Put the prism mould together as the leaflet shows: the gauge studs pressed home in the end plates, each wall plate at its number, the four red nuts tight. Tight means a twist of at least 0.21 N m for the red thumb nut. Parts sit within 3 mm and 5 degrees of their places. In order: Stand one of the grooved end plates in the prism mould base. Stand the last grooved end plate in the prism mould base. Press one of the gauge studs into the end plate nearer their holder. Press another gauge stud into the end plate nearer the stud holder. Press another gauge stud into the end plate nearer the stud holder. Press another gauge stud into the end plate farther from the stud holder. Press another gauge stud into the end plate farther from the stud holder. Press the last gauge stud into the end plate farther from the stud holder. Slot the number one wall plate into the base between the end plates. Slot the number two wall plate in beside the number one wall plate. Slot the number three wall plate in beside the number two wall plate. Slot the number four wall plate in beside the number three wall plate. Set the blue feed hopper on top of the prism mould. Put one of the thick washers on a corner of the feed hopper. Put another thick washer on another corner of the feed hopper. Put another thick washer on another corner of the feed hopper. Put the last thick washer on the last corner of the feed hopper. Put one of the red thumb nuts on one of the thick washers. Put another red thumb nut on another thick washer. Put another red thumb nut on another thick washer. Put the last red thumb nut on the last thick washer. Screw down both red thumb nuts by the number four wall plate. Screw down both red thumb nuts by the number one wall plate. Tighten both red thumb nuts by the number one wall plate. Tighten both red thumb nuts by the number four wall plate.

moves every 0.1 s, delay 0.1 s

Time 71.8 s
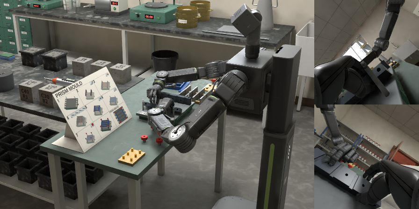C524 R493733780486575435464435433040t513510605i520563605m506563605r492536547l482535543e578706827 L515735767531561573476579443014t512479605i518453605m504453605r492466550l482466545e522720656

R505491507t500496499i500506500m500506500r500500503l500499503 L501498501497500501500
R505491506t499498500i500504500m500504500r500499504l500499505 L502497502494500502500t505462481r500499498l500499499
R504493504t499501500r500497504l500499504 L503496504489500505500
Rt499505501i500497500m500497500r500498506l501499505 L504495505485500507500
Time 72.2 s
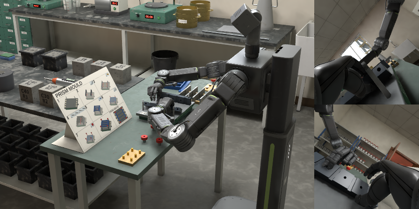C524 R494730782486573433464433435048t513507604i520568605m506569605r492535551l482533547e579706829 L515734768530566569475575439014t512479605i518453605m506453605r492465548l482465543e520717656

R502498501502500499500t500507500i500495500m500495500 L504495506481500508500
R501499500505500499500t500506500 L504494507479500509500r499499499
R501499500510499498500t500505500m500498500 L504494507478500509500
R502499499514499498500t501516497i499492498m500493498r500500498l500500498 L505494507478500510500
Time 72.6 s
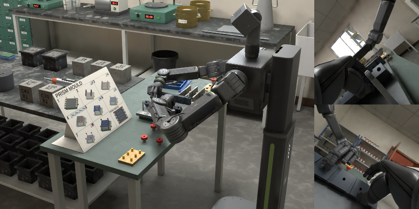C524 R494730782487575435463435433037t513514604i520564605m506564605r492534555l482533550e579705829 L516734770524580555469560426014t512479604i518452605m506452605r491465547l482464543e514709657

R502499499518499497500t500502500i500498500m500499500r500501500l500500499 L505495508478500510500
R502499498520500496500t500497501i500502501m500501501r500500501 L505495508477500510500e478465525
R501499498521499496500i500504501r500500501l500500501 L504495508477500510500e480467530
R501499498522499496500 L504496508478499510500e483470532
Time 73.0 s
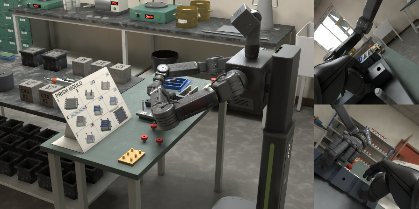C524 R494731782491588454462454420034t513516605i520563606m506563605r492534556l482533549e578698832 L517734772513595529463531413014t512478604i518452605m506452605r491464547l482464543e505695666

R501499498522499496500 L504496508479499509500e486474534
R501499498522499496500 L504496507480499509500
R501500498522499496500 L503496506484500507500
R501500498522499496500 L503496504488500506500
